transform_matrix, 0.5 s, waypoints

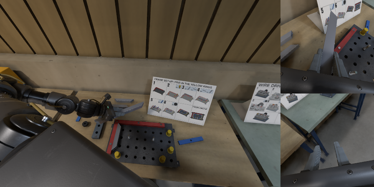R 232 -605 186, 75 -23 -61, -29 -96 0, 34. L 391 327 178, 64 -43 -64, -56 -83 0, 25. Base. Camera 120 40 727, 61 35 -72, 50 -87 0
right matrix: 0.588 -0.295 0.753 0.232 -0.178 -0.956 -0.235 -0.605 0.789 0.004 -0.614 0.186; gripper: 0.034
left matrix: 0.527 -0.562 0.638 0.391 -0.359 -0.827 -0.433 0.327 0.771 -0.001 -0.637 0.178; gripper: 0.025
base: 0.000 0.000 0.000

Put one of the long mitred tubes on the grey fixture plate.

right matrix: 0.587 -0.295 0.754 0.232 -0.178 -0.956 -0.235 -0.605 0.789 0.003 -0.614 0.186
left matrix: 0.281 -0.897 0.341 0.410 -0.571 -0.442 -0.692 0.180 0.771 0.000 -0.636 0.129; gripper: 0.000
